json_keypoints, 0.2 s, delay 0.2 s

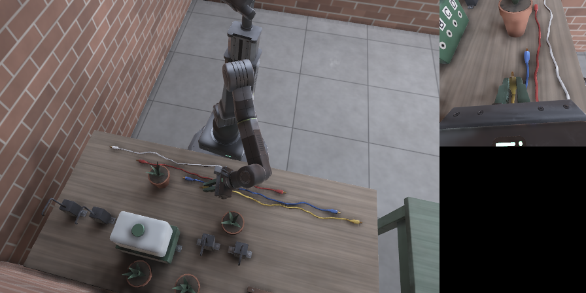R 500 80 900, 19 -70 -69, -96 -27 1, 13. Base. Camera 860 277 1981, -45 -18 -88, -36 93 0
{"arm": {"points": [476.9, 163.2, 982.7, 515.7, 84.3, 899.4, 483.8, 75.2, 899.7]}, "base": [0.0, 0.0, 0.000]}

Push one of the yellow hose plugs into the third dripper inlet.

{"arm": {"points": [427.0, 65.2, 999.5, 473.2, -5.4, 913.5, 455.2, -14.8, 914.0]}, "base": [0.0, -0.3, 0.000]}
